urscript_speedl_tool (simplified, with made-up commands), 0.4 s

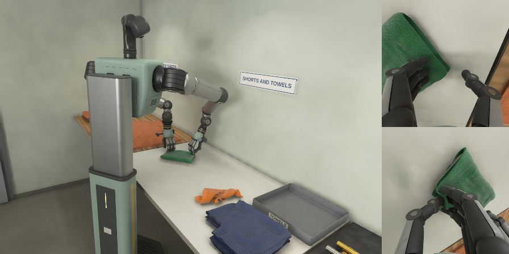R 45 676 1598, -35 91 -21, -79 -41 -45, 2, tips 0 -12 146, 23 -2 145, 0 8 148, -23 -3 144. L -137 685 1667, 4 100 -4, -55 5 83, 67, tips 0 43 145, 23 -42 147, 0 -41 146, -23 -42 147. Base. Camera 722, 1 30 95, 100 -5 0

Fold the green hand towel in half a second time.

right: speedl(in_tool([-0.001, 0.010, 0.001, 0.02, 0.01, -0.02]), a=5)
right: rq_move(225)
right: set_thumb([0.000, -0.052, 0.013])
right: set_index([0.000, 0.052, 0.006])
right: set_middle([0.000, 0.052, 0.007])
right: set_ring([0.000, 0.044, 0.006])
left: speedl(in_tool([0.000, 0.000, 0.000, 0.00, 0.00, 0.00]), a=5)
left: rq_move(119)
left: set_thumb([0.000, 0.000, 0.000])
left: set_index([0.000, 0.000, 0.000])
left: set_middle([0.000, 0.000, 0.000])
left: set_ring([0.000, 0.000, 0.000])
set_base([0.000, 0.000, 0.000])
